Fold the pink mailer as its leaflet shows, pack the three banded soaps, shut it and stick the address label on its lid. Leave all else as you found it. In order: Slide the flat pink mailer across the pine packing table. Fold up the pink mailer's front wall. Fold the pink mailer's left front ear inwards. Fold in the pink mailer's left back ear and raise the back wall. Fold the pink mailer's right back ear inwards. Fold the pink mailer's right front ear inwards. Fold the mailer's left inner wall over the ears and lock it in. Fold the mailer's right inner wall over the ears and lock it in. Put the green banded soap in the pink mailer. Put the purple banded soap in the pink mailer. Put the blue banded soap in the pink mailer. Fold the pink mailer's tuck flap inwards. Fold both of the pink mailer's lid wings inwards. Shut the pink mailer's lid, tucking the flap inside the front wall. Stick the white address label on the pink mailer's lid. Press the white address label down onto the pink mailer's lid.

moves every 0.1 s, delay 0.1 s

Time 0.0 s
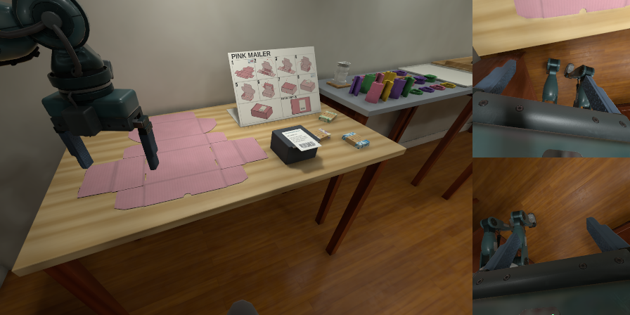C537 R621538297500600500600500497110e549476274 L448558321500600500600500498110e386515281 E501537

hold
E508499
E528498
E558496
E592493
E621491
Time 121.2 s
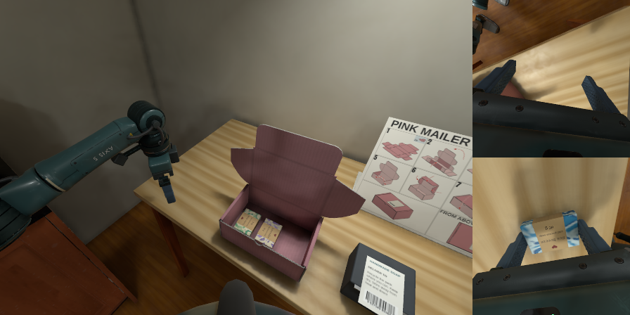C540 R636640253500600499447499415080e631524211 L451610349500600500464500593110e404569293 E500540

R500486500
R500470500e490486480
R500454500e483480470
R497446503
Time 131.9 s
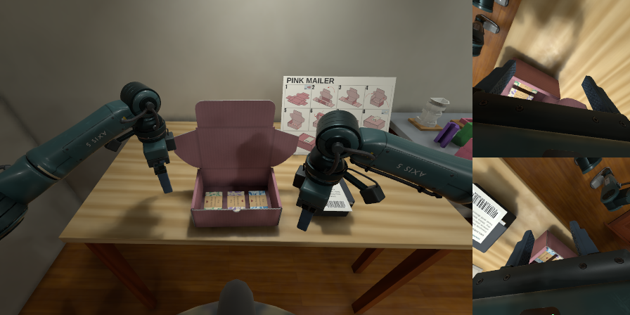C540 R542599319499600500446500416059e608560289 L451600349500600500464500593110e404565295 E500540

hold
hold
R495501510502494506500 L493493494498491497460e488492495
R490502520504487513500 L486484487496480493460e476484489
R485502529505481520500 L479476481495472489460e465477481
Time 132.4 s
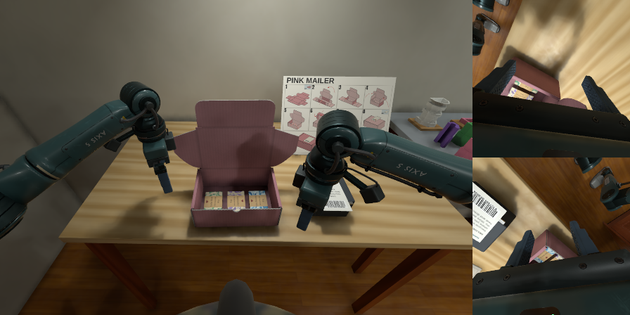C540 R541599320497600501449499414059e608560289 L450599349502600499460501592106e402564295 E500540

R482503534506478524500 L477474478493468487460e463480475
R481503538507477525500 L476472479492465487462e467486473
R481503537507477525500 L479473482491465486500e472491473
R483502532506479522500 L484475487489466486500
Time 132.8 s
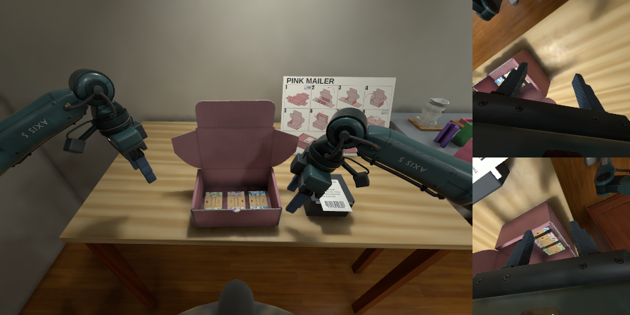C540 R535601334466594503477495403059e610564286 L441589340520598496426518565070e388557285 E500540

R487501525505484518500 L488477493486467486500
R492500515504491511500 L494478500484469485500
L499480505482470485500
L504483510481471484500
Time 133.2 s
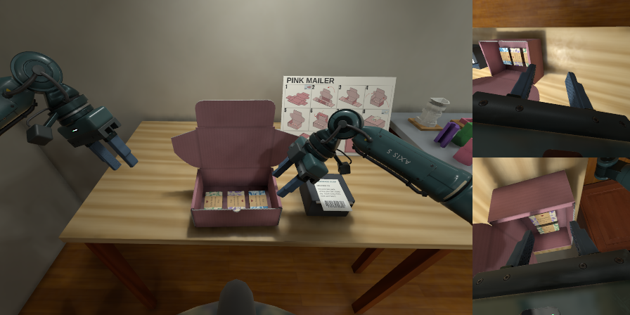C540 R529601345443582499501500400059e606568288 L436578337542590494412543519050e381554278 E500540

R501501500 L508484515480472484500
L512486519478474483500
L515487522478475482500
R500500500 L516488523477476482500
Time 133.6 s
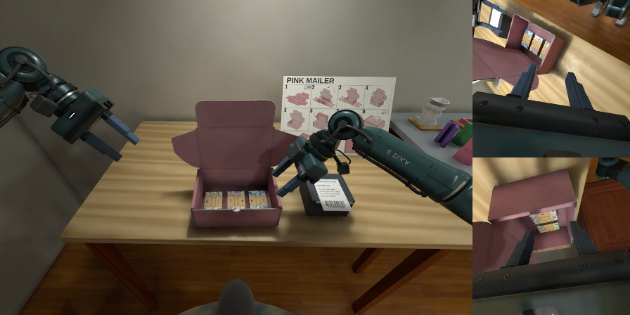C540 R529601345443582500502501400059e606568288 L439571343565575491427560469050e383555280 E500540

L517489524476477482500
L520490524474479482500
L522490523473481481500
L524491523472484480500
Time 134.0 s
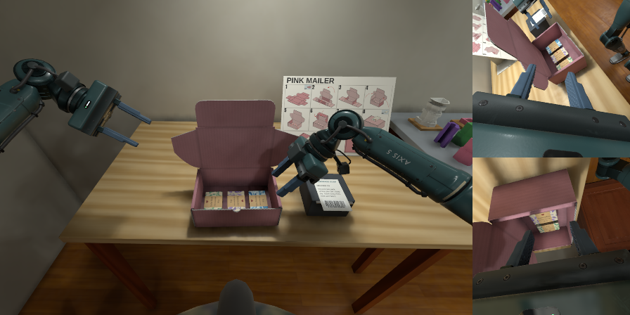C540 R529601345443582500502500400059e606568288 L446567353585552494460557428050e388558285 E500540

L525492523471487479500
L527494522471489479500
L527494522471491479500
L524495519474493481500
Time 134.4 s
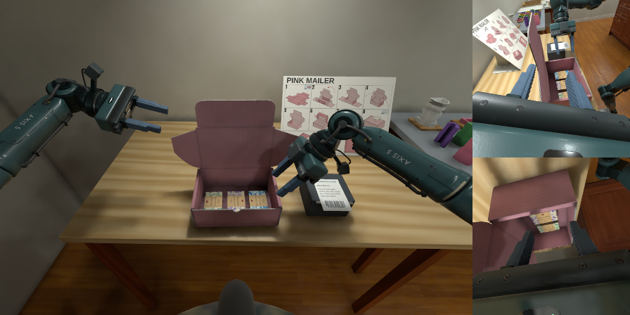C540 R529601345443582500502500400059e606568288 L457563362597523497490529405050e396563290 E500540

L520496515479495484500
L511498509488497491500
hold
L500500500500499499500
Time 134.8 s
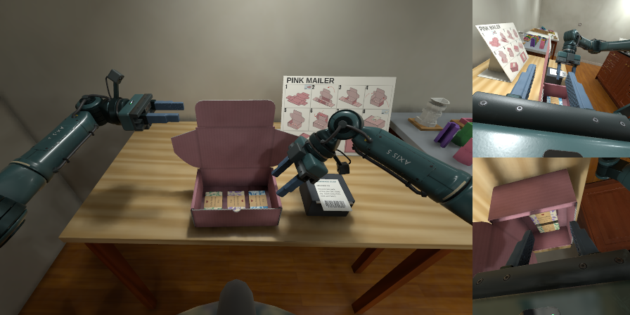C540 R529601345443582500502500400059e606568288 L465562369600500501501500400050e403568294 E500540

hold
hold
hold
hold
R499509502 L508500501501500501474
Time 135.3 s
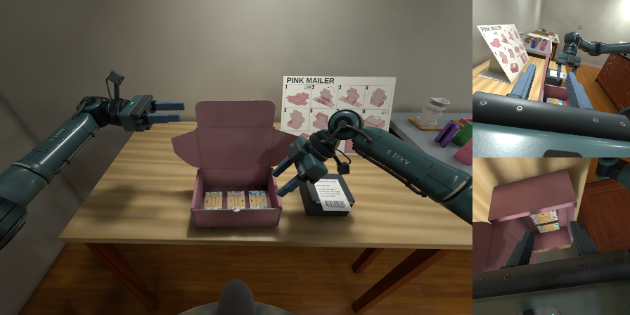C540 R529601345443582500502500400059e606568288 L465562369600499502502500400050e403569293 E500540

R499518504 L515500502501501501500
R499519503 L520500502
R500514502 L519500502500501500500
R500511501 L519500501
